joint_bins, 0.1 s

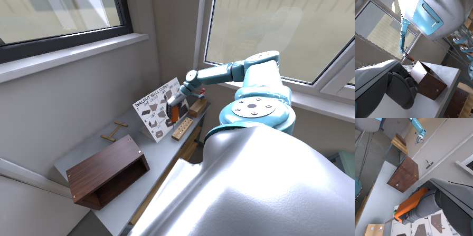R joints 70 92 -93 90 144 -53 -92, 360 -459 1012, 8 13 -99, 49 86 16, 38, tips 12 12 128, 23 66 129, 3 64 135. L joints 75 52 -76 71 137 -80 -101, 481 245 1088, 9 -36 -93, 32 89 -32, 0, tips 21 -44 81, 17 -48 124, 6 -43 74. Torso joints 417. Base. Head -57 46. Camera 79 -68 1475, 38 -59 -71, -84 -54 0

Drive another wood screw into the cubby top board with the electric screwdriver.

126 127 127 126 131 129 124 61 128 128 128 128 128 128 128 128 128 128 128 128 128 128 128 128 0 128 128 128 128 128 128 128 128 128 128 128 128 128 128 128
